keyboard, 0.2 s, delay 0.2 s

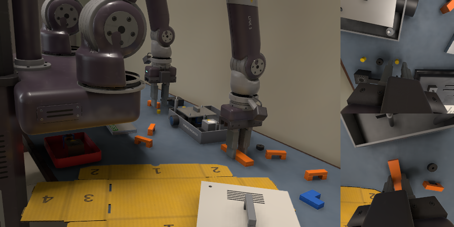R 188 347 776, 0 100 0, 91 -1 41, 23. L -19 322 1094, 0 100 0, -91 0 -40, 26. Base. Camera 360, 2 31 95, 100 -6 0

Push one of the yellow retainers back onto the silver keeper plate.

R> x23 L> f1
